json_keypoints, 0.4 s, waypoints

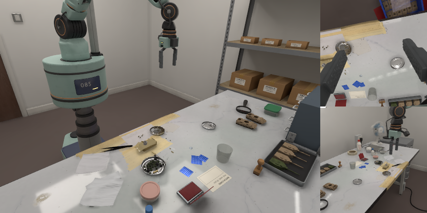R 524 274 276, 0 0 -100, 0 100 0, 80. Camera 1164 -354 484, -66 60 -44, 66 75 2
{"arm": {"points": [524.6, 273.9, 396.3, 524.4, 223.9, 276.3, 524.5, 323.9, 276.3]}}

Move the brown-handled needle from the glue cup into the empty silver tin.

{"arm": {"points": [524.6, 273.8, 287.2, 524.5, 223.8, 167.2, 524.6, 323.8, 167.2]}}
